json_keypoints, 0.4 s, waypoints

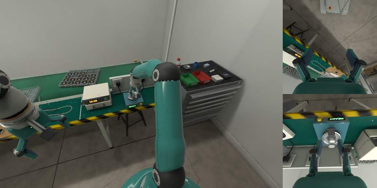R 438 -589 154, 22 -22 -95, 71 71 0, 47. L 433 -72 368, 0 0 -100, 0 100 0, 96. Camera 100 -72 725, 35 -64 -69, -88 -48 0
{"right": {"points": [411.6, -562.9, 268.6, 414.3, -612.7, 154.4, 461.5, -565.4, 154.4]}, "left": {"points": [432.8, -71.7, 488.1, 432.6, -13.7, 368.1, 432.8, -129.7, 368.1]}}

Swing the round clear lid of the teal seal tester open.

{"right": {"points": [412.9, -555.4, 212.7, 415.5, -605.1, 98.5, 462.7, -557.8, 98.5]}}
